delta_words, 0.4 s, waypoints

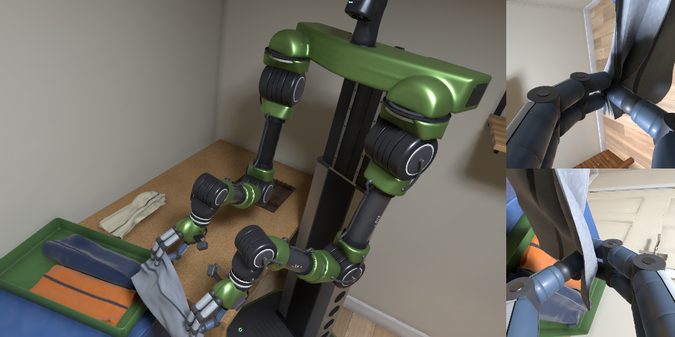R -167 712 640, -68 53 -51, -42 -85 -32, 0, tips 0 -10 143, 12 1 145, -12 2 145. L -48 712 447, -68 53 -51, 43 85 31, 0, tips 0 24 143, 12 9 142, -12 8 143. Base. Camera 939, 7 52 85, 99 -13 0

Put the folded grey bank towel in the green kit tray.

R left 1 down 32t500518491i500486493m500487493 L right 1 down 33 away 1t500487496i500507495m500509495 B500500501
